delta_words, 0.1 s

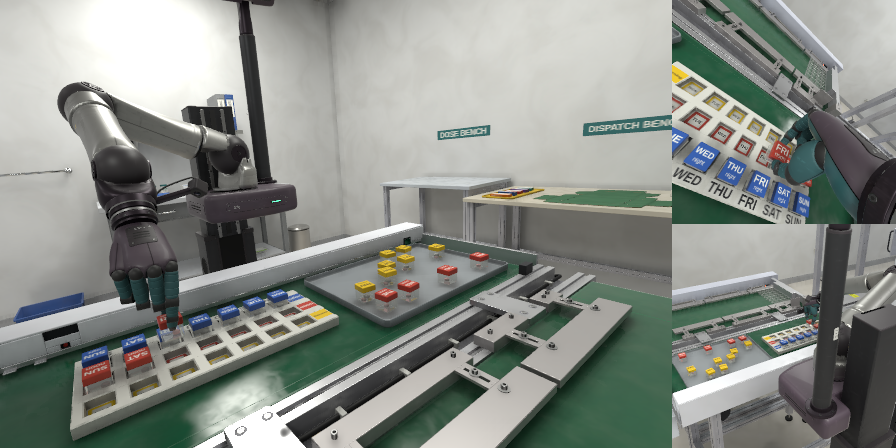R -254 207 442, 0 100 0, 57 0 -82, 14, tips 15 27 124, 15 66 125, 6 45 63, -10 42 56, -22 41 51. Base. Camera 286, -2 21 98, 100 8 0

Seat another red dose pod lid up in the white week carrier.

R down 4 close 14t501515496i502487496m500499500r500500500l500500500 B500500500
